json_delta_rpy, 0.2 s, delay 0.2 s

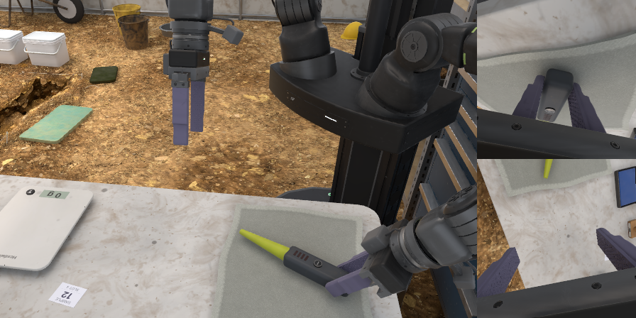R 579 58 940, 24 24 -94, 67 66 34, 110. L 489 371 766, 17 -54 -83, 95 30 0, 35. Camera 892 613 1319, -50 -65 -57, -79 61 0

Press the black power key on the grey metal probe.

{"left": {"grip": 0.55}}
